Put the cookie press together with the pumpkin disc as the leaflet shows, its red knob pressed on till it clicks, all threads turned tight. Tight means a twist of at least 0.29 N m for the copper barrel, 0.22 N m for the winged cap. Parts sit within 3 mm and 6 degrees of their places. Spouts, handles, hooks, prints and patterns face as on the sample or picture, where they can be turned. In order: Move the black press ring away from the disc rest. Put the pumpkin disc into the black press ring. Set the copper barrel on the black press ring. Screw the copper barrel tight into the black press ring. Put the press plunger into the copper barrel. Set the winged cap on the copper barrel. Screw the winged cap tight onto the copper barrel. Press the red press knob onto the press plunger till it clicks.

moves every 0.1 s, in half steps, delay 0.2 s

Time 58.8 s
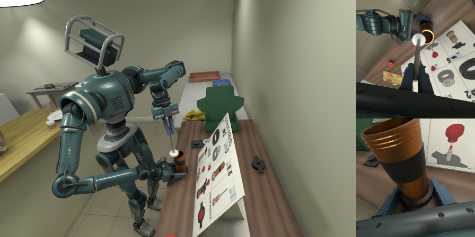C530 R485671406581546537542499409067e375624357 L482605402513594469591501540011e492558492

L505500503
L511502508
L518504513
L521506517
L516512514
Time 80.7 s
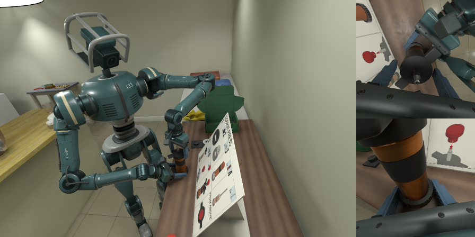C530 R485671407581545538542500409067e369634371 L486641406500600500421500561072e530573465

hold
hold
L500500500498500501494
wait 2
L499502498500524500500
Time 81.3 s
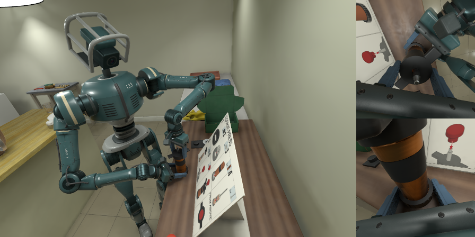C530 R485671407581545538542500409067e369634371 L486641406500600500421500561063e530573465

L499502498500552500500
L500504500498580501500e500494500
L500504500498602501500
L500504500498612501500
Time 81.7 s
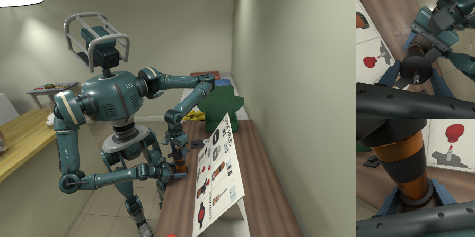C530 R485671407581545538542500409067e369634371 L486641406500600500433500574063e530573465

L500504500498616501500
L498504501498616501500e503492500
L498504501498616501500
L498504501497616502500
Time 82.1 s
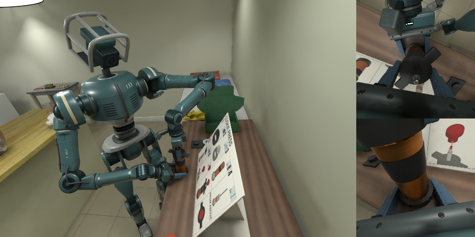C530 R485671407581545538542500409067e369634371 L486641406500600501505499600063e530572465

L498504501497614502500
L498504501498614504500e501494504
R500500500503500500500 L498504501500616503500
L498504501500616503500
